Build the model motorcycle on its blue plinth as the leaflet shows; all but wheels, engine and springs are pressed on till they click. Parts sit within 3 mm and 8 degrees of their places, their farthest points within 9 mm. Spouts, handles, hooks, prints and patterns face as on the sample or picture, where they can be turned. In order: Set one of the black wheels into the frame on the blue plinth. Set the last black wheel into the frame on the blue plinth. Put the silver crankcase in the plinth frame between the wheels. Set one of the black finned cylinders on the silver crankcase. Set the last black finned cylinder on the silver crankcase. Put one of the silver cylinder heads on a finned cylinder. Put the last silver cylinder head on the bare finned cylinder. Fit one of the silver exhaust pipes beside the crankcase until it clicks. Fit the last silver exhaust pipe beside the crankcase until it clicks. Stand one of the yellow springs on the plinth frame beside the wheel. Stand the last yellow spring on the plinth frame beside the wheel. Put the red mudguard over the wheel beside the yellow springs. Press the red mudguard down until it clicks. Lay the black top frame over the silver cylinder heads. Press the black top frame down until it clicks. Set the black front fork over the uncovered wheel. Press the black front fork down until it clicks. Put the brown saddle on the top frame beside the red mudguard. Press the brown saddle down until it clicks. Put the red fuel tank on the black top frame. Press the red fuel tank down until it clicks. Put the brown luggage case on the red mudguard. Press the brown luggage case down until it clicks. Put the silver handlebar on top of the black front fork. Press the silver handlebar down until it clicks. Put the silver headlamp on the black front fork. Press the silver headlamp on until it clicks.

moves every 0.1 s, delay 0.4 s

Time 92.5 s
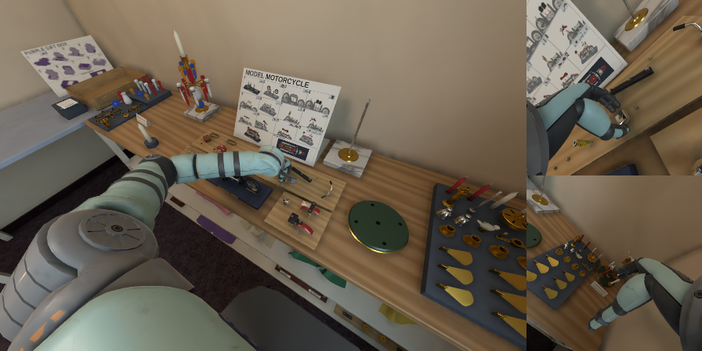C550 R639553236500600500554501584081t513490603i518589604m503590605e612544153 L510639364500600500457500410031t512483604i520439605m505438605e427583326 E533544

hold
Li500504500m500505500
Lt500496500i500504500m500504500
Lt500496500i500504500m500504500
Lt500495500i500504500m500505500
Lt500494500i500504500m500505500
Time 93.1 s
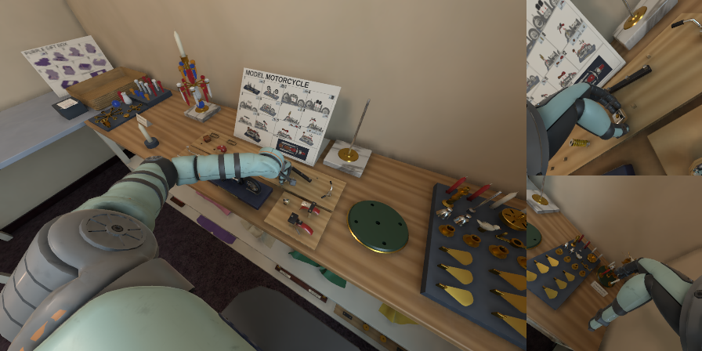C550 R639553236500600500554501584081t513490603i518589604m503590605e612544153 L510640364500600500457500410028t512481604i520441605m505441605e428584326 E533544

Lt500493500i500504500m500505500
Lt500498499i500505500m500499500
Lt501494499i500501500m500501500
Lt501489497i500501499m500503498
Li499502499
